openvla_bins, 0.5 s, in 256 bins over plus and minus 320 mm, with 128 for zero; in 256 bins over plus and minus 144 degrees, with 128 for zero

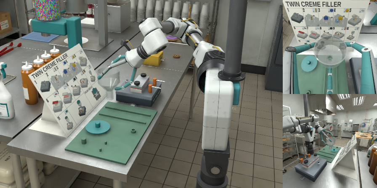R -147 -71 1467, -72 48 50, 57 1 82, 102, tips 0 -56 199, 50 30 200, -50 29 200. Base. Camera 808, 2 -89 -46

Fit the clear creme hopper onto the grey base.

146 100 173 128 137 135 127 128 128 128 128 128 128 128 128 128 128 128 128
